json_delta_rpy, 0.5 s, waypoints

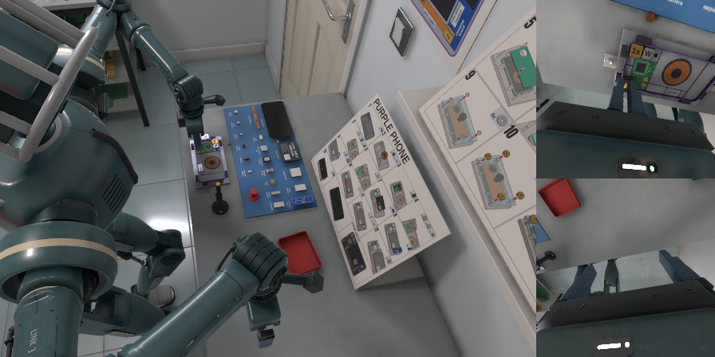R 358 -320 281, 0 0 -100, 0 -100 0, 110. L 303 299 36, 0 0 -100, -1 -100 0, 8. Base. Camera 302 -531 1004, 16 55 -82, 97 -22 4

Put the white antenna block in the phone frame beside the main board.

{"left": {"position": {"x": 0.4, "y": 0.7, "z": -6.3}, "grip": 0.07}, "base": {"forward": 0.1, "left": 0.0, "turn_left": 0.0}}
